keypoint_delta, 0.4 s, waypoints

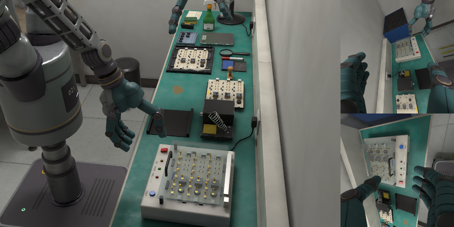R -124 887 1048, 37 93 -8, -91 37 17, 110, tips 0 -71 232, 37 67 234, 0 67 234, -37 67 235. L 97 628 1463, 4 57 -82, -90 38 22, 202, tips 0 120 232, 37 -117 234, 0 -117 234, -37 -117 234. Camera 1945, -2 60 80, 100 3 0

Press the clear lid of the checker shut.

done
